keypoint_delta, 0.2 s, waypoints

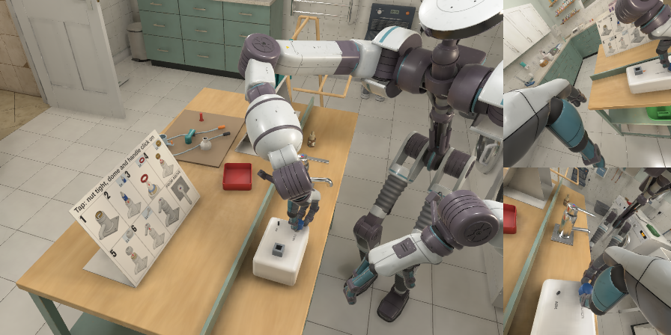R 147 870 829, -10 99 -8, 69 12 71, 19, tips 21 38 152, 34 77 154, 8 77 154. L 291 752 516, 0 100 0, 98 0 18, 119, tips 22 14 152, 30 -130 154, 6 -130 154. Base. Camera 985, 0 62 78, 100 0 0

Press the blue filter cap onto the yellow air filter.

R497502498511502510490498489t503530489i498485495m500486494 L500501499 B500500500
